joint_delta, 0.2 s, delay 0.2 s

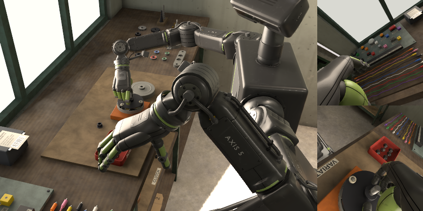R joints 72 49 -82 66 120 -81 -80, 484 -276 77, -16 0 -99, -6 100 0, 24, tips 16 20 106, 17 74 108, 6 43 74, -10 40 65, -22 39 59. L joints 32 101 15 106 104 -97 19, 327 441 457, 0 0 -100, -100 0 0, 96, tips 15 12 123, 21 -106 124, 4 -106 125, -13 -107 122, -28 -104 102. Torso joints 397. Base. Camera 227 951 976, 9 -80 -59, -99 -12 1

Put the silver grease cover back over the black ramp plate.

R542521488526516482524499t500500500i500501500m500500500r500500501l500500500 L503497499502498498501500 T501 B500500500
